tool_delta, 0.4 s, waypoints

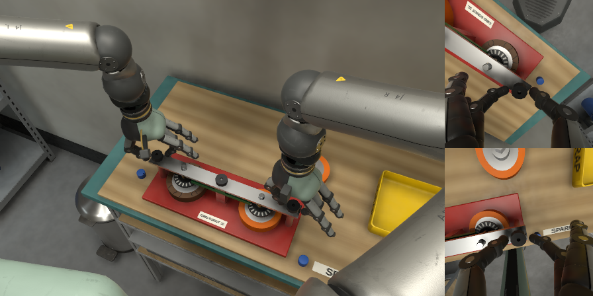R 122 713 357, 6 100 -4, 86 -7 -51, 35, tips 0 -27 145, 23 89 140, 0 25 146, -23 89 140. L -178 713 494, 8 100 -1, -99 7 -12, 34, tips 0 27 145, 23 -88 140, 0 -25 146, -23 -90 139. Base. Camera 838, -3 82 58, 100 4 0

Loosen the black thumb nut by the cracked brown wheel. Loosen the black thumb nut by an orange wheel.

R501500500500492608502t500499500i500512490m500500500r500512490 L500500500499508604501t500500500i500487490m500500500r500488491 B500500500
